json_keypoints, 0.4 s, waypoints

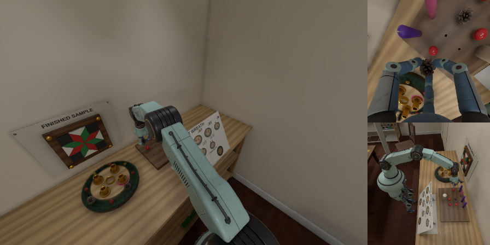R 688 -139 130, 15 -5 -99, -97 -18 -14, 27, tips 0 -24 147, 15 9 146, -19 12 146. Base. Camera 30 148 782, 56 -57 -60, -71 -70 0
{"arm": {"points": [670.8, -133.4, 248.1, 711.3, -135.0, 132.7, 665.6, -143.5, 126.3], "thumb": [0.0, -24.2, 146.6], "index": [15.3, 9.2, 145.9], "middle": [-19.0, 11.5, 146.3]}, "base": [0.0, 0.0, 0.000]}

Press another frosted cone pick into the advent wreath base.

{"arm": {"points": [665.4, -3.1, 235.4, 698.0, 0.8, 118.8, 668.2, -11.0, 114.6], "thumb": [0.0, -11.3, 141.6], "index": [5.4, 1.2, 139.9], "middle": [-6.0, 0.5, 139.3]}, "base": [0.0, -0.1, 0.000]}
